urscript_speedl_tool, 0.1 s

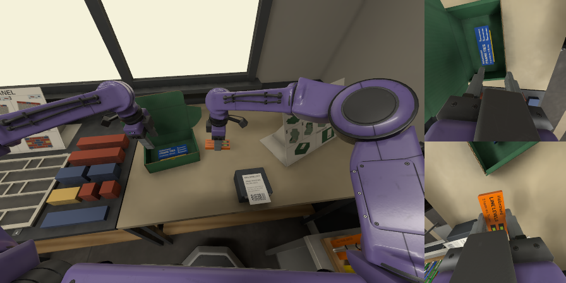R 24 492 407, 0 100 0, 3 0 100, 44. L -233 442 381, 13 99 9, -3 9 -100, 47. Base. Head 2 50. Camera 1424, 0 76 65, 100 0 0

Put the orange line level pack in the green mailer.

speedl(in_tool([0.000, 0.000, 0.000, 0.00, 0.00, 0.00]), a=5) # right
rq_move(162) # right
speedl(in_tool([-0.005, 0.003, 0.000, 0.00, 0.00, 0.00]), a=5) # left
rq_move(127) # left
set_base([0.003, 0.000, 0.57])
set_head([0.00, 0.00])
